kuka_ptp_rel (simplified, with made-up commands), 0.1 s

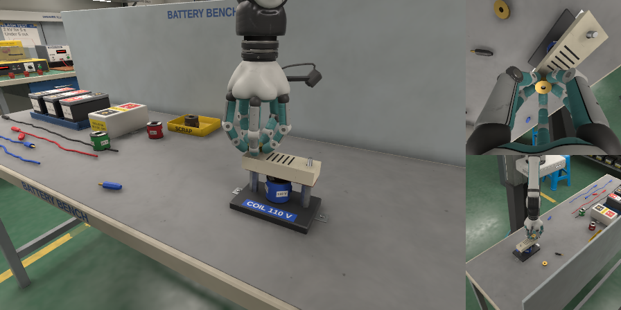R joints 40 44 95 0 41 151, 492 -366 938, 0 1 -100, -98 20 1, 28, tips 0 -21 145, 20 -6 146, 13 18 146, -13 18 146, -21 -7 146. Torso joints 776. Base. Camera 95 -588 1128, 74 52 -42, 57 -82 -1

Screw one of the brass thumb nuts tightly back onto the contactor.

PTP_REL {A1 0.01, A2 -0.08, A3 0.16, A4 0.13, A5 -0.48, A6 -11.60}
GRIP(36.4)
SET_thumb({thumb_x 0.0, thumb_y -3.1, thumb_z 0.7})
SET_index({index_x 4.4, index_y -2.0, index_z -0.1})
SET_middle({middle_x 1.7, middle_y 2.1, middle_z -0.2})
SET_ring({ring_x -2.2, ring_y 3.2, ring_z -0.2})
SET_little({little_x -4.4, little_y -1.0, little_z 0.0})
